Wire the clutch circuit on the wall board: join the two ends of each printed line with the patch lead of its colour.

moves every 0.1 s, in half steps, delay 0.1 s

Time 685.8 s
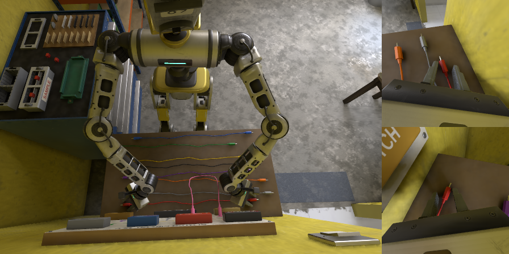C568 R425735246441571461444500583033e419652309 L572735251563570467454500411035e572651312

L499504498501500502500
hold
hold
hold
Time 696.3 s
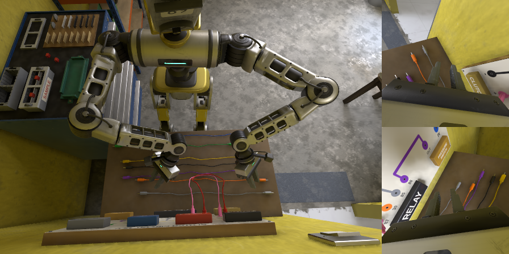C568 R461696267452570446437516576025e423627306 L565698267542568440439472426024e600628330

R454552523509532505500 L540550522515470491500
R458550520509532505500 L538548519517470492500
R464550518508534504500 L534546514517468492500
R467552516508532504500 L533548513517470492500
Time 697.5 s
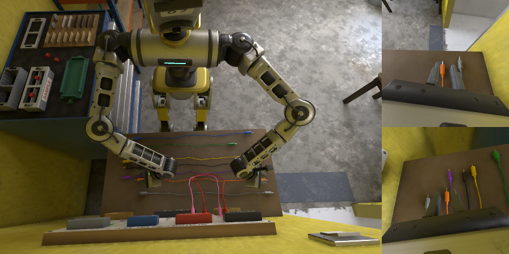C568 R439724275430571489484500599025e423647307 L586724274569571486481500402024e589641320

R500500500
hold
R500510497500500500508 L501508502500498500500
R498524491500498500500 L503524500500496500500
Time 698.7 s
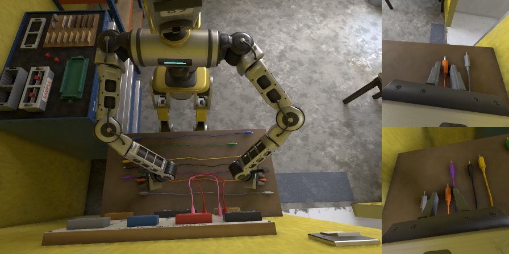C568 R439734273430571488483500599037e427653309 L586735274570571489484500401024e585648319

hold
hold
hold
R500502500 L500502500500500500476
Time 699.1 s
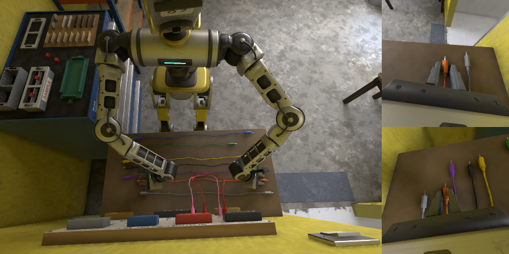C568 R439734273430571488483500599015e427653309 L586735274570571489484500401024e585648318

R500508500
R500512500
R500508500
hold
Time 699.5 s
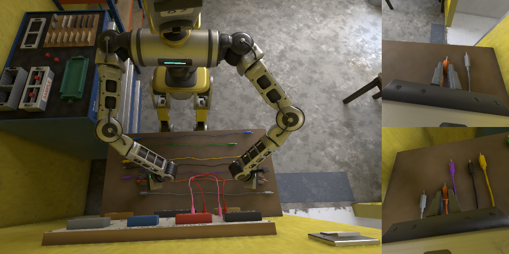C568 R439735273430570488483500599015e427654309 L586735274570570489484500401012e585648318

R500502500500500500485
hold
hold
hold
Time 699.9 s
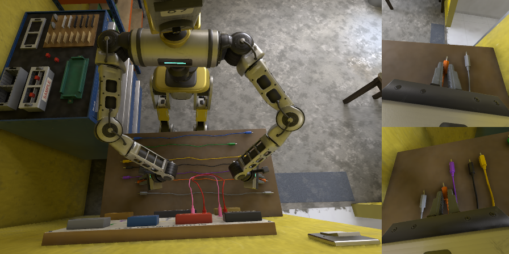C568 R439735273430570488483500599012e427654309 L586735274570570489484500401012e585648318

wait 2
R500492500 L500492500
R501476502 L500476500
R500452510 L499452508
R501436524 L498436524
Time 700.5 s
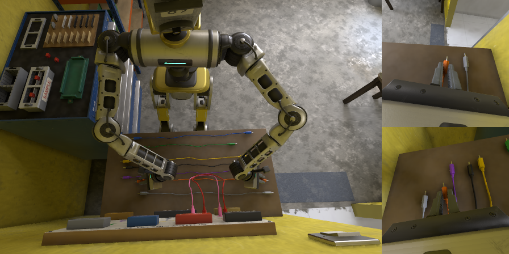C568 R439732273430570488483500599012e426652308 L586732274570571488484500401012e586647319

R500438548500500500500 L496438551
R498450572 L496450574
R499464587500496500500 L492460585502504499500e540474535
R501472586498492501500 L485462582502508499500e531476529
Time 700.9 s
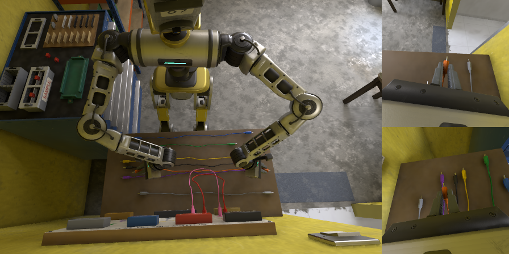C568 R439720285431571487482501598012e418644307 L585720286570571488483500401012e594639325

R505472559496484501500 L472450555502514499500
R512468529493476498500 L458436520503522500500
R518466501492468496500 L447428491504528499500
R522468480490466497500 L441426473502532499500
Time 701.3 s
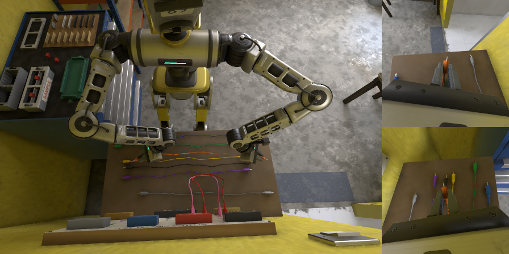C568 R441713296435571474467505594012e414640308 L578708296567571479470501405012e599634329

R530470467490466497500 L436428464500534500500
R535472463492464496500 L432430462500534500500
R538474461491464495500 L431430463500534500500
R542476460492464493500 L427432465500534500500
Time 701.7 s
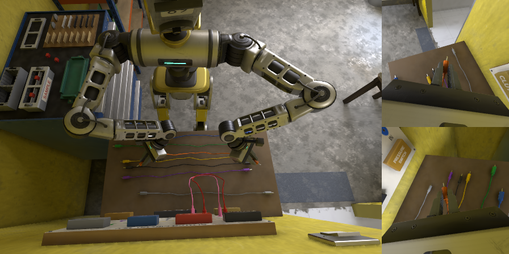C568 R447706289446570453444512582012e415633307 L564692288560571463447501415012e596626326

R544476458492464493500 L423436466498534501500
R546478459491466492500 L421438467497534502500
R548480458493466491500 L420440469497534502500
R550480456493464491500 L418442470497534502500e464462483
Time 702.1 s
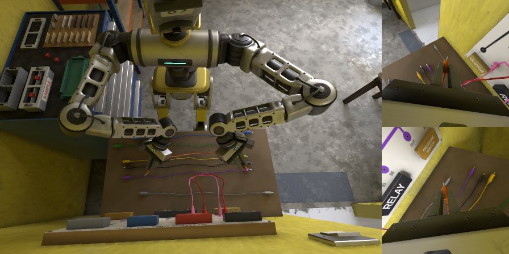C568 R459701279468569435424521561012e415626307 L545676280546571447425499434012e588617320

R551480455493464491500 L415446469498534504500e466460486
R551480455495464491500 L414448468498534504500e467466487
R554480455495464491500 L413452466498536504500e467476487
R554480455496466488500 L415458465498536504500
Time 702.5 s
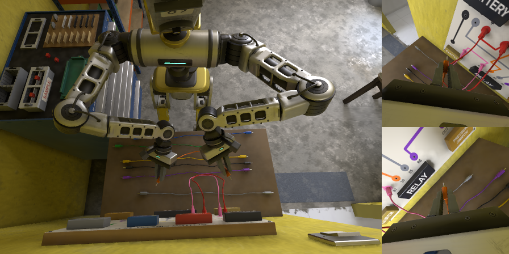C568 R470697269491568427412529537012e414622308 L526665273529571436410497456012e580610317

R552482457496466488500 L419466461498534504500
R554480458497464490500 L424476458498534504500
R554480458497464490500 L429488451498534504500
R550480456499468488500 L438496447498532504500
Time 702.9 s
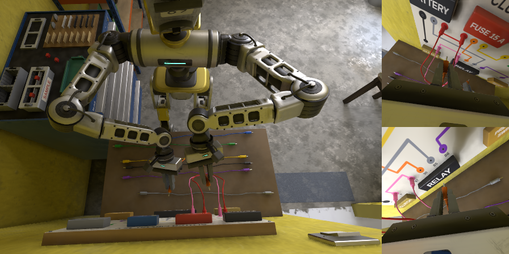C568 R481693261513566426408536516012e412621309 L511659265512571430403494477012e575608315

R540484456500472490500e497490502 L451500444499526506500
R530488457499478493500 L466504443499520506500
R521494461499488496500 L481506449500512503500
R511496466500494497500 L492504461500506500500
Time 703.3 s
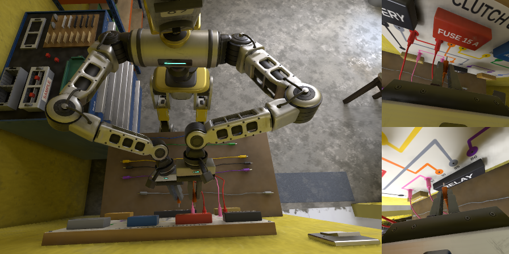C568 R489690252531564430409542498012e411619309 L501659252497571429401491495012e572611312

R503498475 L498502474
R501500484 L502500486
L502500493
hold
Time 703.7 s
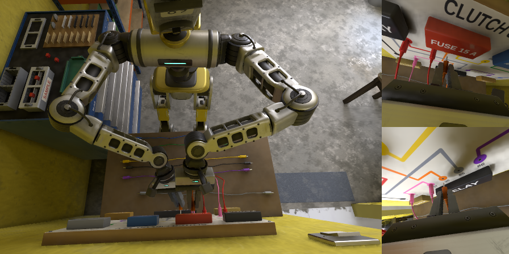C568 R490689247532564430409542497012e413620308 L501660247496571429400491497012e570612311

L500500500
hold
hold
hold
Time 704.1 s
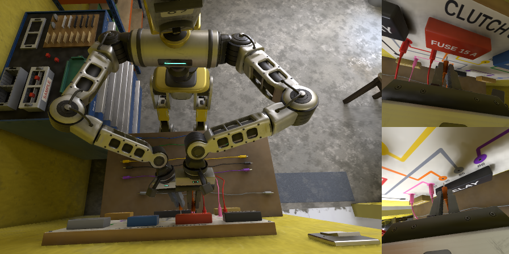C568 R490690247532564430409542497012e413620308 L501660247496571429400491496012e570612311

hold
hold
hold
hold
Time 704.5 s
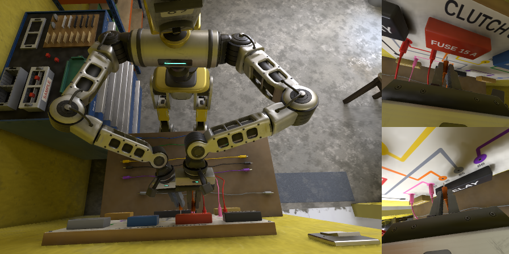C568 R490690247532564430409542497012e413620308 L501660247496571429400491496012e570612311

R500500490 L501500492
R501498482 L499498483498500501500
R500500480 L500500480
R500500480 L501500482
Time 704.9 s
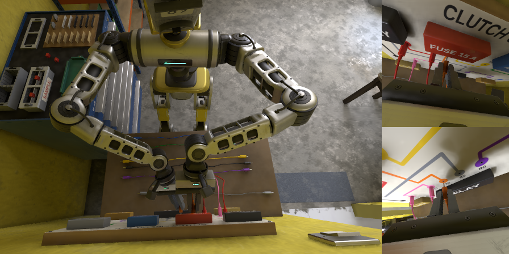C568 R490689244532564430409542497012e414620308 L501660244496570429400491496012e570613310

R500500480 L502500480499500498500
R497500480 L502500480
R496500482 L503500485
hold
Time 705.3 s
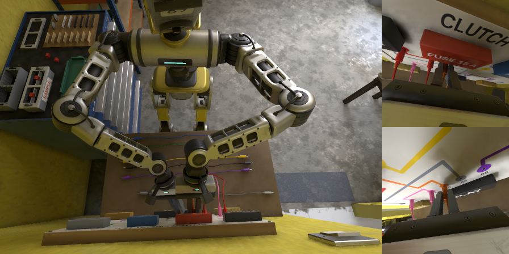C568 R490689242533564431410543497012e415620308 L501660242496570429400492497012e569613310

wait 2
R495500481496502501500 L505500484497498500500
R494502472 L506500475496498501500
R493500468496504501500 L508500471
R493500468 L509500473
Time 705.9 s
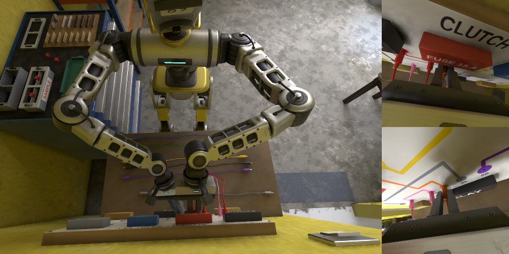C568 R490689241533564431410543496012e415620308 L501660240496570429400491497013e568614310

R492500471 L508500471
hold
hold
hold
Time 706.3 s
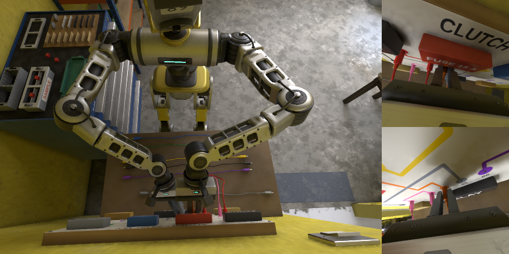C568 R490689240533564431410542496012e416620308 L501660240496571430400491497012e568614310

hold
R495500486497504500500 L505500486494498499500
R498500501500502500500 L501500502497498500500
R500500503 L501500504
hold
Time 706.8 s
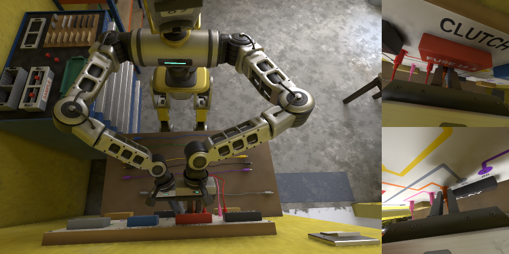C568 R490689240533564431410543496012e415620308 L501660240496571429400491496012e568613310

hold
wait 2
R498500504
R499500506
hold
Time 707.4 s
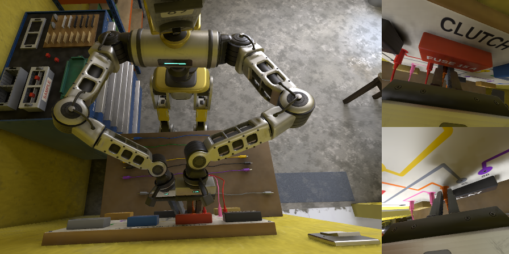C568 R490689240533564430410543497012e415620308 L501660240496570429400491496012e568613310

hold
R499500506500500500510 L501500504500500500510
hold
R498496507 L501496507502500499507
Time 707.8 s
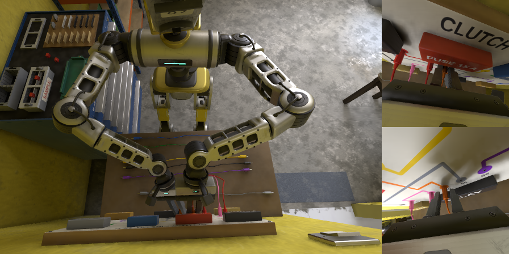C568 R490690241533564430410542497022e415621308 L501660241496570429400491496023e569613310

R498492507 L501492507
R492488519501502502500 L503488520500498500500
R481486538501504502500e477478510 L511484540500494500500
R471492553500510503500e473480511 L525490559500488497500
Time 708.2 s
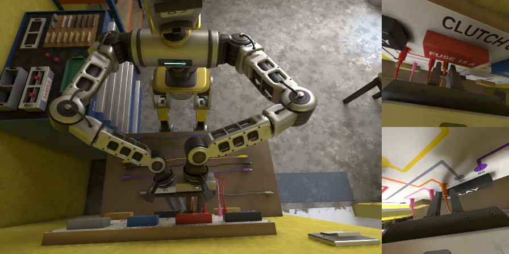C568 R488688244532564430409542498022e413619308 L502658244497570429400491495021e569612310

R459506565501518507500 L542506571500480497500
R453524567500524510500 L558526574502474496500
R449536565501526512500 L569538573501468494500
R445546563501528512500 L576544568501466494500
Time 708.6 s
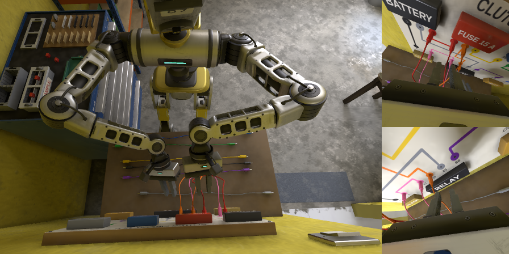C568 R478691260516566426408536513022e408618310 L514661261513570430403494477021e576611314

R444550561503530510500 L578550564504466495500e524510512
R445554560503530510500 L581554556504464495500
R443558560504530512500 L585556548502464496500
R441560558504530512500 L587558536502466496500
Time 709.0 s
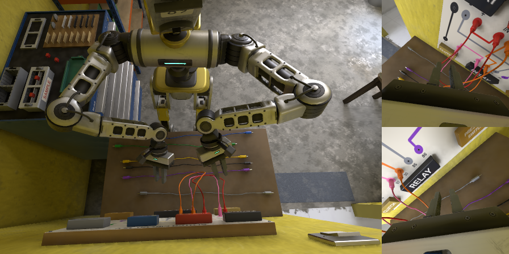C568 R465703273494568427410528534022e409626309 L531672274532570437412498452021e582614317

R440562557506530511500 L588562525503468498500
R439562552506528511503e508542497 L587564514502468499503e520520512
R438562548506528511500 L586564504500468500500e533532520
R439560539507526509504 L586564494500470500503
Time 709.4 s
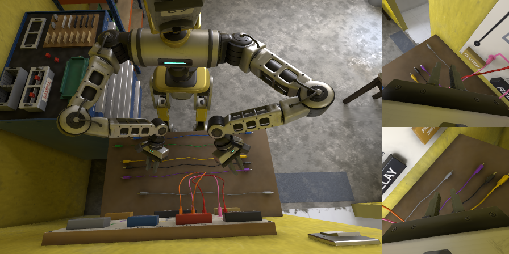C568 R452716284473569433418520553025e410635308 L550686277547570447426499433024e590621321

R443556531507526509500 L586566486500470500500
R450544514506528508500 L581562480498470501500
R462536497508528507500 L577564475498470501500
R479520473508530507500 L569562469500468500500
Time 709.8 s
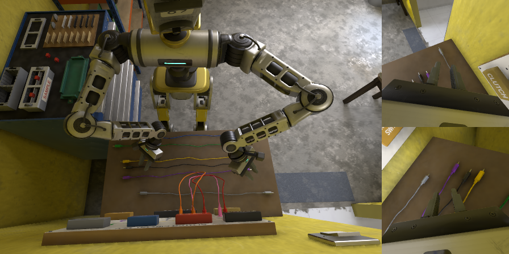C568 R442726288458570442428513568029e409642309 L566698274557571457441498419025e594627324

R496502452508532507500 L561558465500468500500
R508490438506534505500 L550554464500470500500
R518480428508534504500 L545550463500470500500
R522478424508532504500 L539548465503472500500
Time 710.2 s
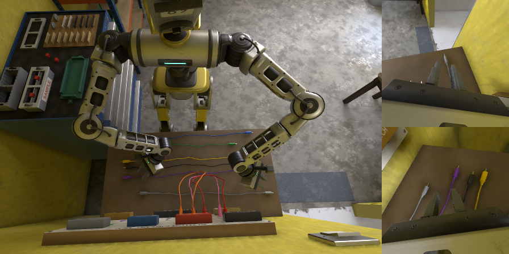C568 R442725275441571461449505586029e417645308 L580712266566570474465499406025e590636320

R522480427505530504500 L535546467503476500500
R513490439504524502500 L532540473500480500500
R500500454503516500500 L530536479500486500500
R492506471501508502500 L526526488
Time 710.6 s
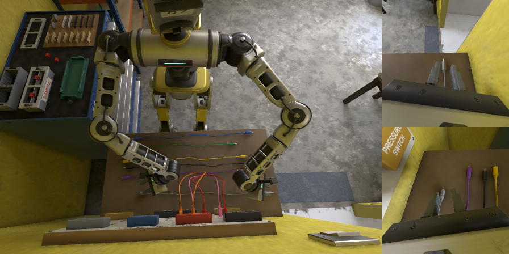C568 R445723262434571476466500594029e428647307 L588722260569571486480500402025e584642316

R491506485 L517516492500498500500
R494506492500500500500 L510508497
hold
hold
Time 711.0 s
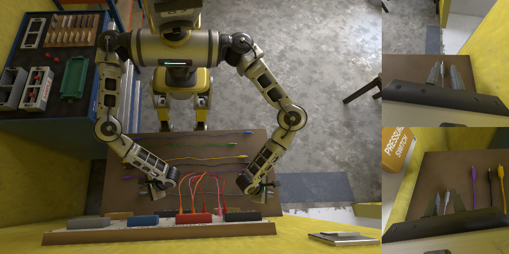C568 R443724260433571477467500595029e429648307 L590724259569571487481500402025e583644316

hold
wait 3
R499498498
hold
hold
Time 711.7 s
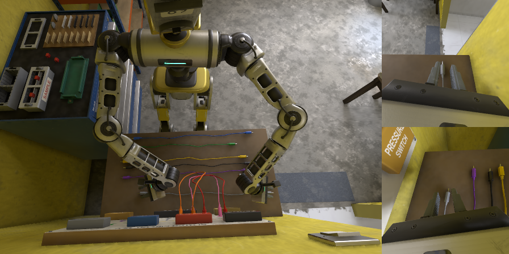C568 R443724259433571477467500594029e429648307 L590724259569571487481500402025e584644316

hold
R499518498 L502518499500498500500
R496536495 L503536500
R496546495 L503546500500498500500
R498544497 L502544499500498500500
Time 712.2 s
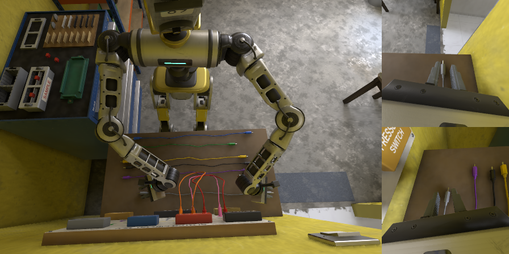C568 R443729259433571477467500595029e431652308 L590729259570571487482500402025e581648316

R500534497 L500534500
R500522500 L498522501
R501512502 L500510500
hold
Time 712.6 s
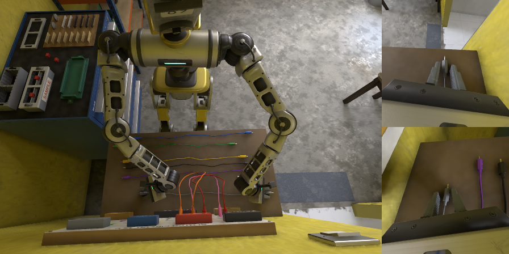C568 R443735259433571477467500595029e434656309 L591735259570571488483500401025e579651315

hold
R500502500500500500471 L500504500500500500475
hold
hold
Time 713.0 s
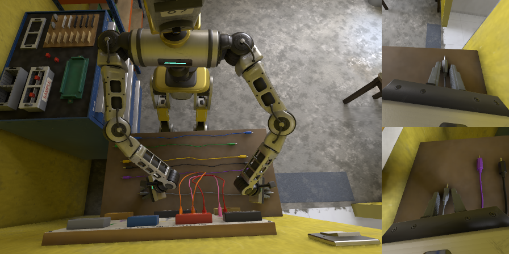C568 R443735258433570477467500594013e434656309 L591735259570570488483500401013e578651315

hold
hold
hold
R501492502 L500492500
R502476503 L498478501
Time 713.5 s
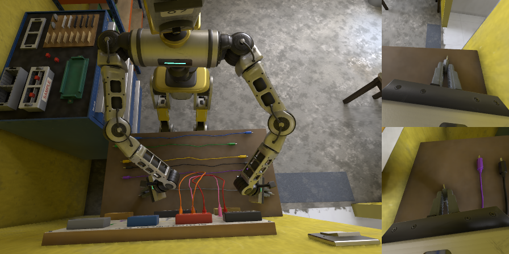C568 R443735259433570477467500594012e434656309 L590735259570571488483500401012e579651315

R501452512 L499452511
R501438527 L498436527
R499440551 L498440552
R499454577 L497454578
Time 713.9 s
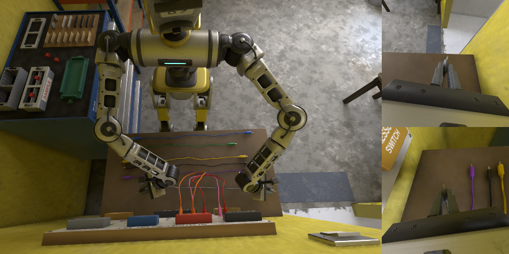C568 R443723265433571476467500594012e426647307 L590723265570571488483500402012e587643319

R496472596 L498472595e551470539
R497484604 L499482602
R499488602500498500500 L496484602500504500500
R500486594500492500500 L490480594500508500500
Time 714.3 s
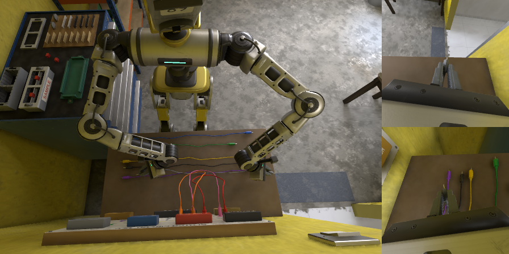C568 R443719283433571476467501594012e419643307 L589719284569571487482500402012e596638326

R503478569499484498500 L480468566502516499500
R511474540497478500500 L470456533502526499500
R516472505496472498500 L463448498502532499500
R521472478496468498500 L459444471502534499500
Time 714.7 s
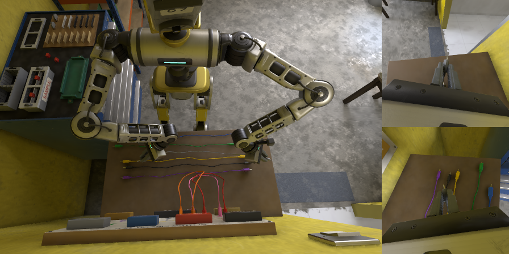C568 R444714296438571466454503589012e415641308 L584711296567571477467500406012e603635334

R525470463495468496500 L456442456502536499500
R528470455495466496500 L452442451500538500500
R532470453494466495500 L450442452500538500500
R533472451495466494500 L448444452500536500500
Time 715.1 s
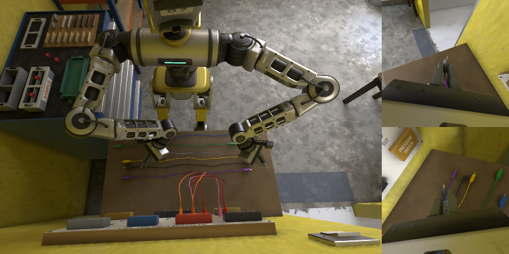C568 R450707288451570449433507574012e415633307 L574698286558571460443501418012e603630334

R535472450495466494500 L448444452500536500500
R538472451495464494500 L446444453500536500500e492466493
R540474451495464494500 L444446455498536501500e489466493
R540474451496466495500 L443446456498536501500
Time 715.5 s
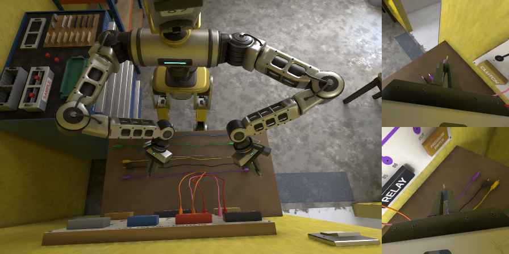C568 R458701277469570436417513554012e413626307 L562686276545571445423501437012e601623332

R540474451498466494500 L443446456500538500500
R542476452497466492500 L444448457500538500500
R540476454497466492500 L444448460500536500500
R540476454497466492500 L445448462501536502500
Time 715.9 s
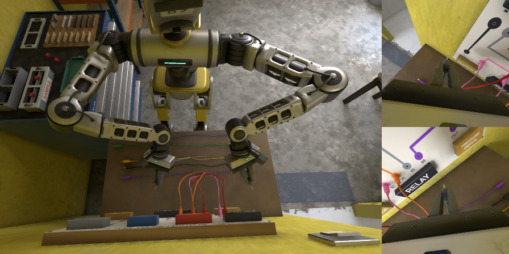C568 R467696267490570429407518531012e411622309 L550674266528571435408501461012e599617331

R538478455498466491500 L445450462501536502500
R537480456499466493500 L448452462498536501500
R532482453499470493500 L455458459498532501500
R526486452499478493500 L467468457500524500500
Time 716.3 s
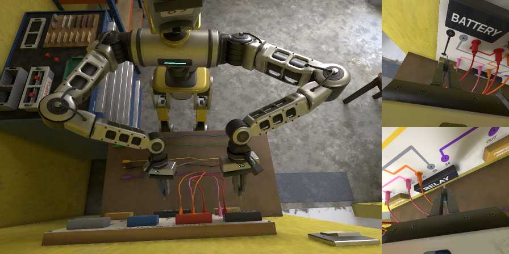C568 R475691257512569428403523506012e407619310 L538663258509571430401500487012e597613330

R517492456499486496500 L481480459500514500500
R507496464499492498500 L490492465500508500500
R503498475 L498498474
R502500486 L499500486
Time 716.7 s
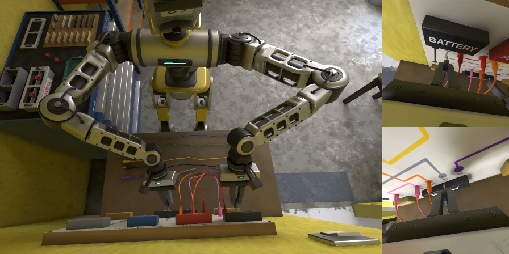C568 R478689248521568430403526497012e407619310 L535660249502571430400500497012e594612327

R501500494 L501500494
R499500498
hold
L500500500
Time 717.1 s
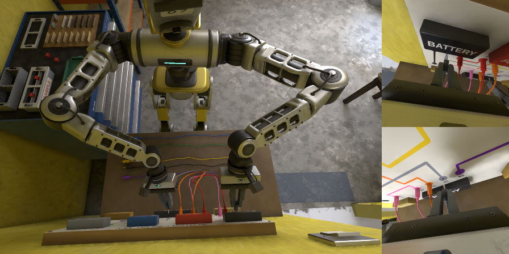C568 R479689247521568430403526497012e408619310 L535660248502571430400500497012e593612327

hold
R499500498
R500500487 L499500493
R499500476 L500500487498498501500e491494495
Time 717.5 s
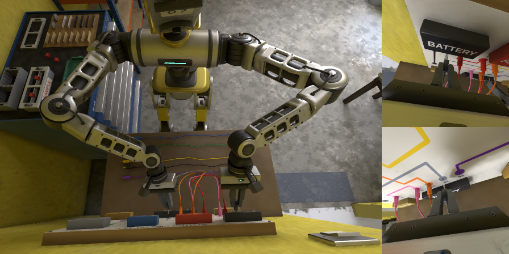C568 R478689245521568429403526497012e408619310 L535660248502571429400500497012e593612326

R499502476503498500500 L499500483
R500502480 L501498482
R500498480500500500500 L502500480
R498498478497502500500 L502500480499500498500
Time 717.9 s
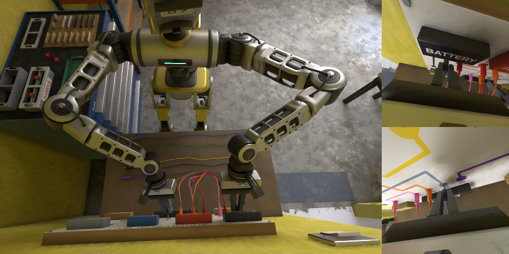C568 R478689241521569431403526496009e410619309 L535660245503571429400500496012e592611325

R498502484 L502500483
L503500488497500500500
hold
hold
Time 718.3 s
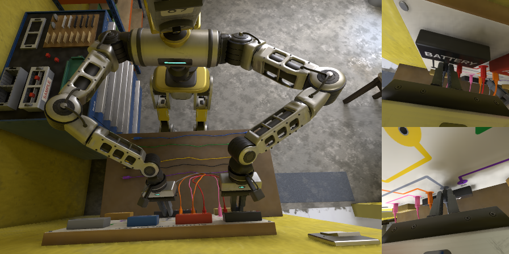C568 R479689240521568430404526496012e410620309 L535660244503571429400500496012e591611325

R495502484 L504500482
R494502472497502500500 L505500474
R493502468 L505500468494498499500
R491502466496504501500 L507500467
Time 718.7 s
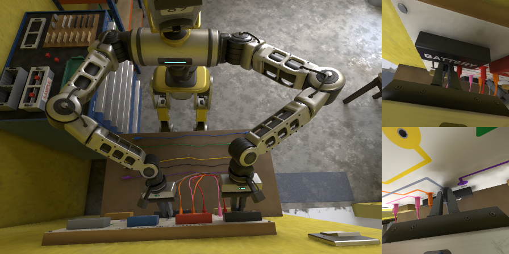C568 R479689239522568430404527496012e411620309 L535660243503571430400500496012e590611324

R489502470
hold
hold
hold
R494502489497502502500 L503500488496500501500
